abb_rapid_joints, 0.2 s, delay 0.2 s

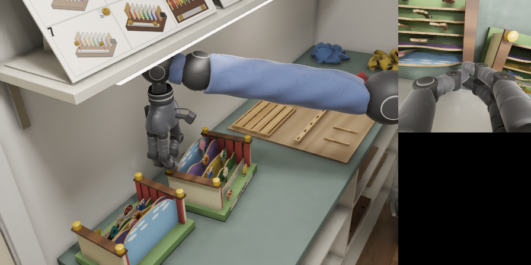R joints 40 11 18 62 -16 -103 -58, 936 -524 964, 0 0 -100, 61 79 0, 0, tips 0 -3 174, 15 4 177, -15 4 176. Torso joints 944. Base. Camera 984 385 1595, -12 -84 -52, -98 19 -7
MoveAbsJ [39.7,11.2,18.4,62.4,-16.3,-103.5,-57.5], vmax, fine, tool0;
g_MoveTo 0.0;
Set_thumb [0.0,-3.1,173.7];
Set_index [15.2,3.8,176.6];
Set_middle [-15.2,4.2,176.2];
Set_torso [943.9];
Set_base [0.0,0.0,0.0];

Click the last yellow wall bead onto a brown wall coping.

MoveAbsJ [39.4,11.4,18.0,60.5,-16.3,-101.7,-57.4], vmax, fine, tool0;
Set_thumb [0.0,-0.2,173.2];
Set_index [15.2,-0.5,175.7];
Set_middle [-15.2,1.9,175.4];
Set_torso [943.0];
